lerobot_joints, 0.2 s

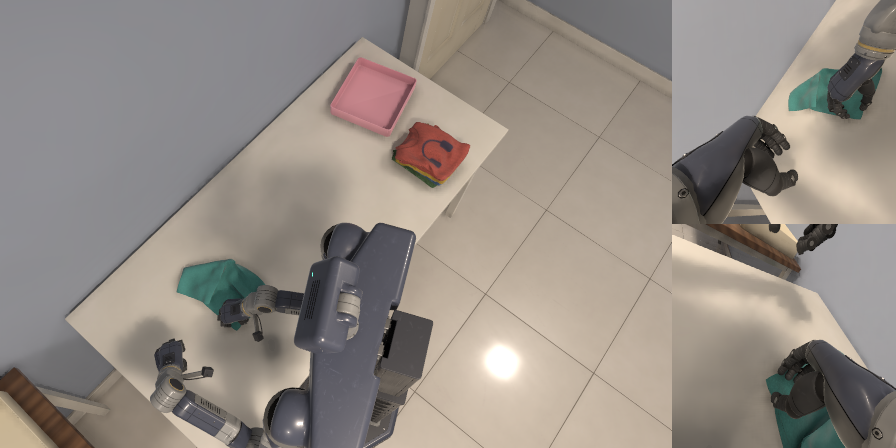R joints 45 -21 -57 106 -9 -56 -13, 391 -42 17, 3 1 -100, 94 34 4, 26, tips 15 27 125, 21 68 125, 4 68 125, -13 68 122, -28 71 110. L joints 38 26 -42 102 47 -88 -37, 474 125 149, 4 -6 -100, -57 82 -7, 31, tips 15 -24 125, 21 -70 125, 4 -70 125, -12 -71 122, -28 -73 109. Torso joints 617. Base. Camera -6 275 1747, 10 -40 -91, -96 -28 2
{"right_j1.pos": 45.0, "right_j2.pos": -20.7, "right_j3.pos": -57.3, "right_j4.pos": 105.7, "right_j5.pos": -9.1, "right_j6.pos": -55.6, "right_j7.pos": -13.2, "right_grip.pos": 28, "right_thumb_x.pos": 14.6, "right_thumb_y.pos": 26.6, "right_thumb_z.pos": 124.6, "right_index_x.pos": 20.9, "right_index_y.pos": 68.0, "right_index_z.pos": 125.0, "right_middle_x.pos": 3.9, "right_middle_y.pos": 68.0, "right_middle_z.pos": 125.1, "right_ring_x.pos": -12.7, "right_ring_y.pos": 68.4, "right_ring_z.pos": 121.8, "right_little_x.pos": -27.8, "right_little_y.pos": 70.6, "right_little_z.pos": 109.5, "left_j1.pos": 37.9, "left_j2.pos": 26.4, "left_j3.pos": -42.2, "left_j4.pos": 101.5, "left_j5.pos": 46.8, "left_j6.pos": -87.9, "left_j7.pos": -36.5, "left_grip.pos": 33, "left_thumb_x.pos": 14.9, "left_thumb_y.pos": -23.7, "left_thumb_z.pos": 124.7, "left_index_x.pos": 21.2, "left_index_y.pos": -70.1, "left_index_z.pos": 125.1, "left_middle_x.pos": 3.7, "left_middle_y.pos": -69.8, "left_middle_z.pos": 125.1, "left_ring_x.pos": -12.2, "left_ring_y.pos": -70.5, "left_ring_z.pos": 121.9, "left_little_x.pos": -27.7, "left_little_y.pos": -72.6, "left_little_z.pos": 108.8, "t1.pos": 616.8, "forward.pos": 0.0, "left.pos": 0.0, "turn_left.pos": 0.0}

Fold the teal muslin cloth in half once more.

{"right_j1.pos": 45.5, "right_j2.pos": -20.6, "right_j3.pos": -57.4, "right_j4.pos": 104.4, "right_j5.pos": -8.9, "right_j6.pos": -54.6, "right_j7.pos": -13.4, "right_grip.pos": 28, "right_thumb_x.pos": 14.7, "right_thumb_y.pos": 26.2, "right_thumb_z.pos": 124.7, "right_index_x.pos": 20.9, "right_index_y.pos": 68.2, "right_index_z.pos": 125.1, "right_middle_x.pos": 3.9, "right_middle_y.pos": 68.1, "right_middle_z.pos": 125.2, "right_ring_x.pos": -12.7, "right_ring_y.pos": 68.3, "right_ring_z.pos": 121.9, "right_little_x.pos": -27.8, "right_little_y.pos": 70.5, "right_little_z.pos": 109.5, "left_j1.pos": 37.8, "left_j2.pos": 26.5, "left_j3.pos": -42.2, "left_j4.pos": 101.3, "left_j5.pos": 46.8, "left_j6.pos": -87.8, "left_j7.pos": -36.5, "left_grip.pos": 33, "left_thumb_x.pos": 14.9, "left_thumb_y.pos": -22.9, "left_thumb_z.pos": 124.7, "left_index_x.pos": 20.9, "left_index_y.pos": -70.2, "left_index_z.pos": 125.2, "left_middle_x.pos": 3.7, "left_middle_y.pos": -69.9, "left_middle_z.pos": 125.4, "left_ring_x.pos": -12.1, "left_ring_y.pos": -70.6, "left_ring_z.pos": 121.9, "left_little_x.pos": -28.0, "left_little_y.pos": -72.2, "left_little_z.pos": 109.0, "t1.pos": 617.0, "forward.pos": 0.0, "left.pos": 0.0, "turn_left.pos": 0.0}
